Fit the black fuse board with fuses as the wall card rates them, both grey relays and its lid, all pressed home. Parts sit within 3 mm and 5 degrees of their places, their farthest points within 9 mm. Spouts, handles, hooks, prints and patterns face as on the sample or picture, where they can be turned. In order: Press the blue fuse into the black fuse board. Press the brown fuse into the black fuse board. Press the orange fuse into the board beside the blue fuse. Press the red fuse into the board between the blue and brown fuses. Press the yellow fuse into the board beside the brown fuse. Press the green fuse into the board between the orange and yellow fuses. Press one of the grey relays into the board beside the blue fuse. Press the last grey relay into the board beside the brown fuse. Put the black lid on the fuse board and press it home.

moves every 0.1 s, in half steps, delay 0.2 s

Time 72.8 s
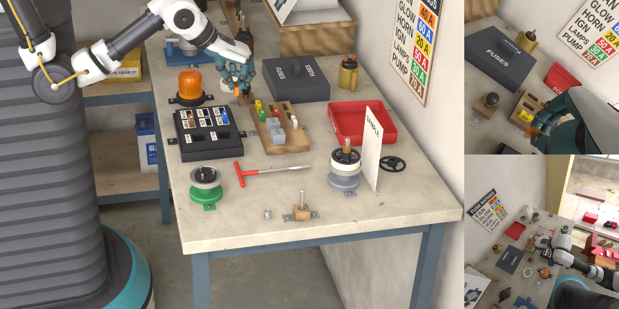C534 R503699612507600503598493517002t516540624i524557626m506556625r490541557l478541552e405687599

R492524500
R500512502
hold
hold
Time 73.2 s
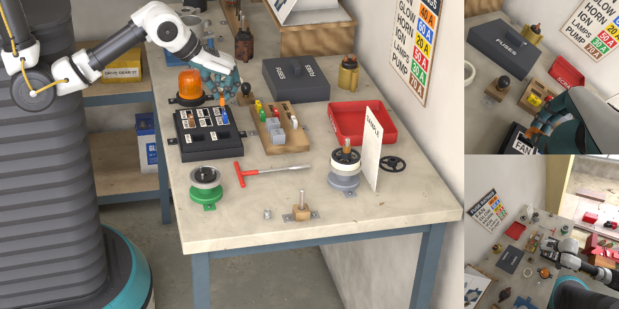C534 R497705610507600503598492517002t516540624i524557626m506556625r490543556l478542551e397688595

hold
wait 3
R502498502
hold
hold
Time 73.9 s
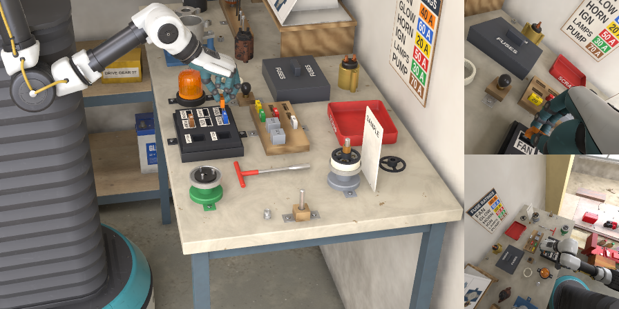C534 R497706610507600503598492517002t516540624i524557626m506556625r490543556l478542551e397688595

hold
R496500501499500496500
R492502500499500494500
R491506502
R496508501
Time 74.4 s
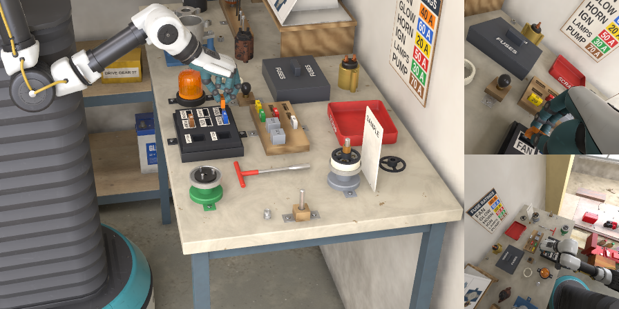C534 R497706610509600503598491517002t516540624i524557626m506556625r490543556l478542551e396688595

R503510503
R507508504
R503510503
R498510502
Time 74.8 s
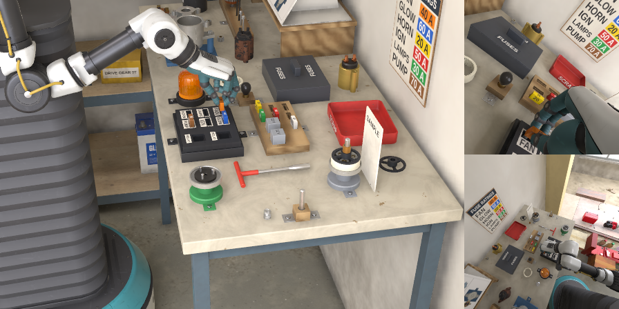C534 R497708610510599503598490517002t516540624i524557626m506556625r490543556l478542551e394689595

Rt508548465i493469482
R498506502
hold
hold
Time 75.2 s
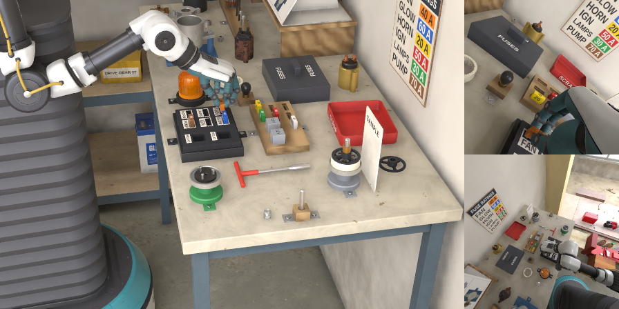C534 R497709610510599503598489518002t516540624i524557626m506557625r490543556l478542551e394689595

R498512502
R498518502
R498532502
R498544502
